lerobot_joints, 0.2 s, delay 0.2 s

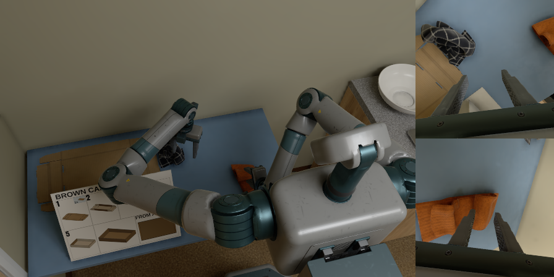R joints 75 -5 -144 113 -161 89 57, 475 12 61, 70 4 -71, 71 5 70, 42. L joints 53 43 -63 104 65 -96 23, 572 263 177, 0 0 -100, -50 -87 0, 74. Torso joints 890. Base. Camera -306 437 1550, 55 -17 -82, -24 -97 4
{"right_j1.pos": 74.7, "right_j2.pos": -5.5, "right_j3.pos": -143.9, "right_j4.pos": 112.6, "right_j5.pos": -160.6, "right_j6.pos": 88.9, "right_j7.pos": 57.0, "right_grip.pos": 33, "left_j1.pos": 52.9, "left_j2.pos": 43.5, "left_j3.pos": -62.9, "left_j4.pos": 104.4, "left_j5.pos": 64.7, "left_j6.pos": -95.9, "left_j7.pos": 23.3, "left_grip.pos": 58, "t1.pos": 890.4, "forward.pos": 0.0, "left.pos": 0.0, "turn_left.pos": 0.0}

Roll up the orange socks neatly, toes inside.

{"right_j1.pos": 77.2, "right_j2.pos": -4.8, "right_j3.pos": -142.2, "right_j4.pos": 115.1, "right_j5.pos": -156.9, "right_j6.pos": 86.1, "right_j7.pos": 56.1, "right_grip.pos": 33, "left_j1.pos": 52.9, "left_j2.pos": 43.5, "left_j3.pos": -62.9, "left_j4.pos": 104.4, "left_j5.pos": 64.7, "left_j6.pos": -95.9, "left_j7.pos": 23.3, "left_grip.pos": 58, "t1.pos": 890.2, "forward.pos": 0.0, "left.pos": 0.0, "turn_left.pos": 0.0}
